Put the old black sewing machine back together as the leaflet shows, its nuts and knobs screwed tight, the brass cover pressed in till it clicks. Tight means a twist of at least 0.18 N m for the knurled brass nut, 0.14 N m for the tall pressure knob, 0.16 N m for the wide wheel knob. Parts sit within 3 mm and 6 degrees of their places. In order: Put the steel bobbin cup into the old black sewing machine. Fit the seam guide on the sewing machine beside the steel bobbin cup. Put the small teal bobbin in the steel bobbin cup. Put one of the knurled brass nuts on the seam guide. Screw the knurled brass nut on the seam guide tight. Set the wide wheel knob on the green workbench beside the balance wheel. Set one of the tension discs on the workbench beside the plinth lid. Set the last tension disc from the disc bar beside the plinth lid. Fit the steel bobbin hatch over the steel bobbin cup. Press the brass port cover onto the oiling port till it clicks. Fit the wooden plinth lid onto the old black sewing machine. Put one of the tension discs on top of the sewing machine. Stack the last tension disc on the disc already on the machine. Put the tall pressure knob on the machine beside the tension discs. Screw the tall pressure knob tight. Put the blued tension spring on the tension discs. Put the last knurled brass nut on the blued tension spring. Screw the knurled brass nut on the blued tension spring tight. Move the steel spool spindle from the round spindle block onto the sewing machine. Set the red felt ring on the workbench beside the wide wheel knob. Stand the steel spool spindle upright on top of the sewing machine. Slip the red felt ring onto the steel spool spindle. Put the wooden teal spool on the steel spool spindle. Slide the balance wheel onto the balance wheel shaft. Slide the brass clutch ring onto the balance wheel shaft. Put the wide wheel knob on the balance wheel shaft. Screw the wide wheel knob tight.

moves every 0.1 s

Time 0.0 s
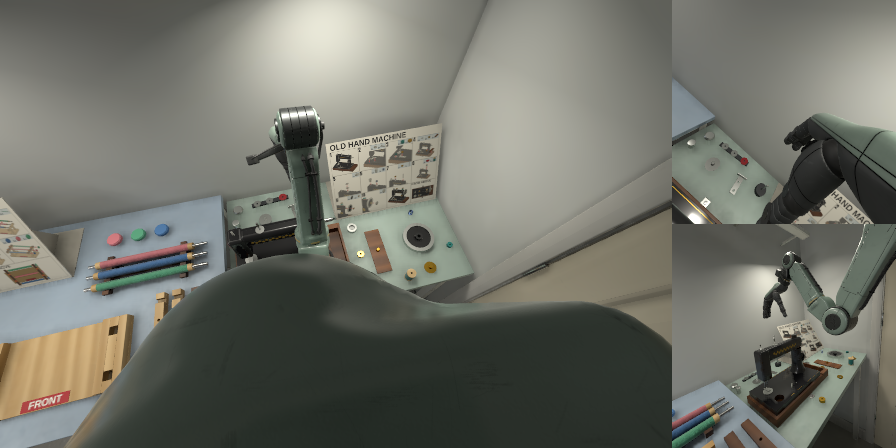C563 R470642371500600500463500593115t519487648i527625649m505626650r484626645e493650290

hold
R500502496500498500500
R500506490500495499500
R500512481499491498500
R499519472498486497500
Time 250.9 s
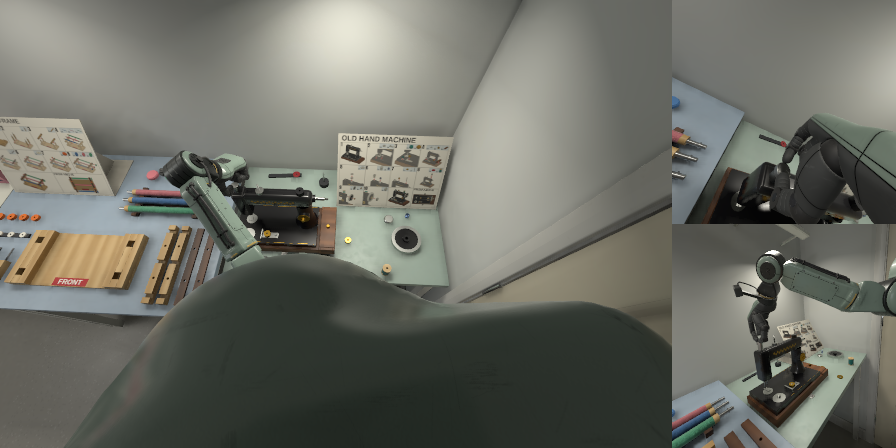C563 R421676379499600500529500596008t522536629i525574631m508554576r487552567e466647286

R500501500500540499500
R500501500500540499500
R499501500500540499500
R500501500499534499500
R500501500499518500500
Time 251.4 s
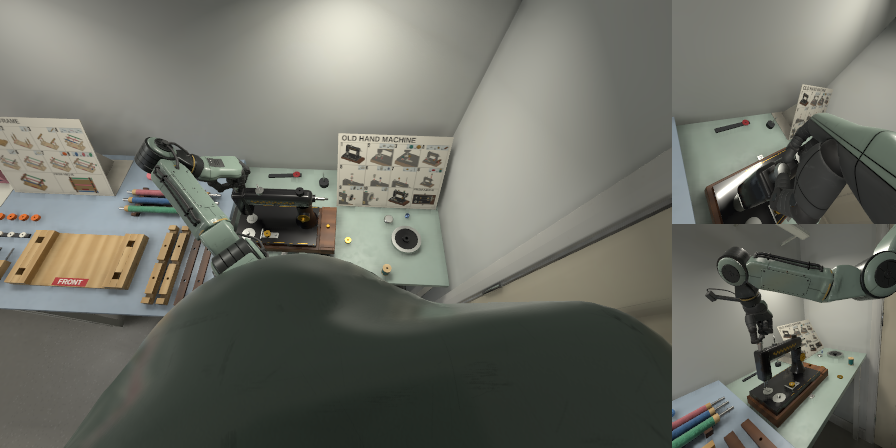C563 R421677378500600501589500545008t522536629i525574631m508554576r487552567e452633297

hold
hold
R500501501500499499500t501506498i500493497
R500501501500497499500t500502499i500497499
R500501501500495500500t499500500i501500500
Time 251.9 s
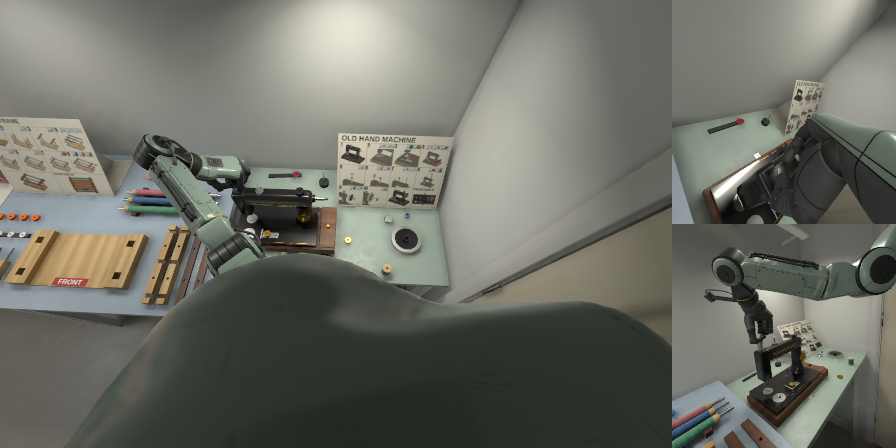C563 R421677378500600501590499543008t522536629i524574631m508554576r487552567e452632298

R500501500500490500500t500499500i501501500
R500501501500477500500
R500500501500465500500t500498500i500502500
R500500500500460500500t500497500i499504500m500499503r500499502
R500500500500460500500i499504500m500499507r500497507
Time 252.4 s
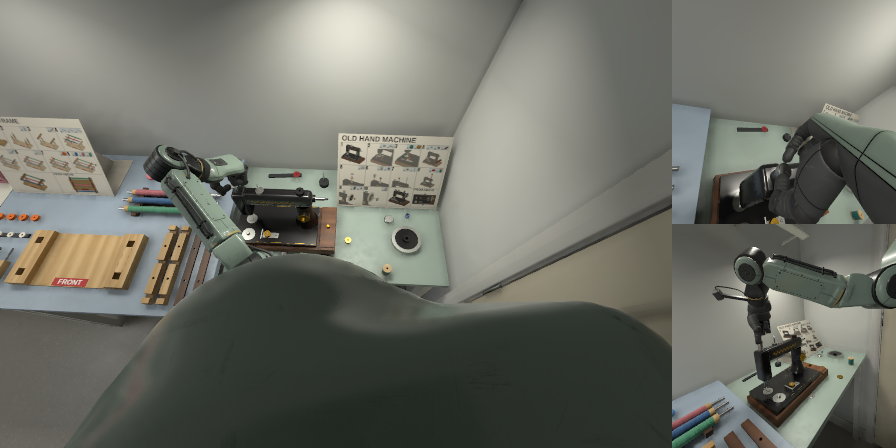C563 R421677379500600500559500580012t522534629i525576631m508553577r487552567e461642289

R500500500500461500500t501500500m500498509r500497508
R500500500500461500500m500500507r500498508
R499500500501462501500i499501499m500500506r500500505
R499500501501463501500r500500504
R500500500500464501500
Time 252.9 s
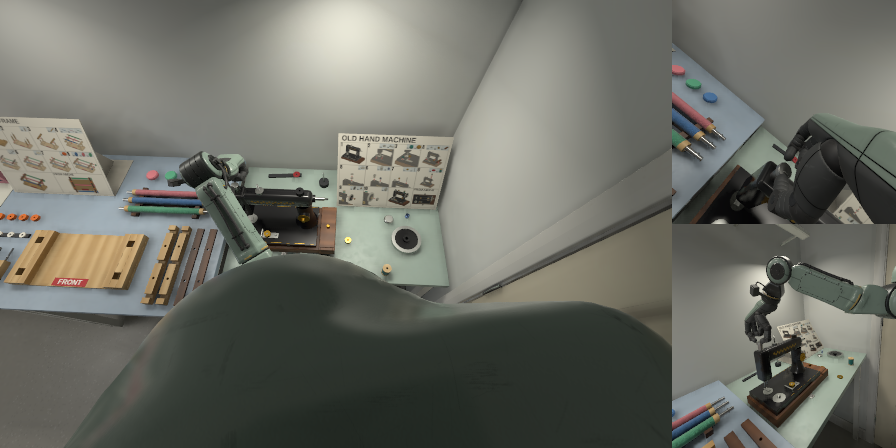C563 R420677378501600501497499600013t523534629i523579630m508552588r487549578e473650282

R500499500500464501500m500500501
R500499501500464500500
R499500501500465500500
R499500500499465501500
R500500500499464501500
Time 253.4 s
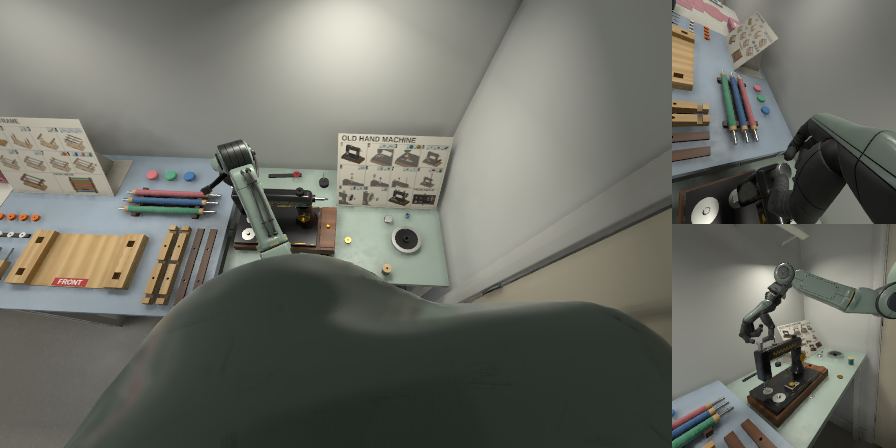C563 R420677378501600501430500571013t523534629i523580630m508552589r487548580e479650287

R500500500499463501500
R500499500499463500500
R500499500499462500500
R499500500499461500500
R500499500499460500500
